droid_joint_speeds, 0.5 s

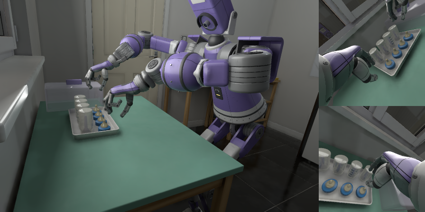R joints 142 58 -118 114 -132 61 -92, 592 -242 932, 19 3 -98, 95 -25 17, 31, tips 15 24 124, 24 69 125, 6 69 126, -10 40 66. L joints 118 40 -96 113 40 -51 61, 565 19 894, 21 -10 -97, -83 50 -23, 32, tips 14 -24 124, 24 -70 125, 7 -70 125, -10 -40 66. Torso joints 355. Base. Camera 750 676 1142, -46 -83 -30, -88 47 7

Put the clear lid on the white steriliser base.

[0.03, -0.04, 0.08, -0.22, 0.18, 0.35, 0.28, 0.64, 0.000, -0.005, 0.000, 0.000, 0.002, 0.000, 0.000, 0.003, -0.002, 0.000, 0.000, 0.000, -0.02, 0.55, -0.07, 0.23, -0.05, 0.46, -0.21, 0.60, 0.000, 0.007, 0.000, 0.000, -0.005, 0.000, 0.000, -0.004, 0.000, 0.000, 0.000, 0.000, 0.000, 0.000, 0.000, 0.000]
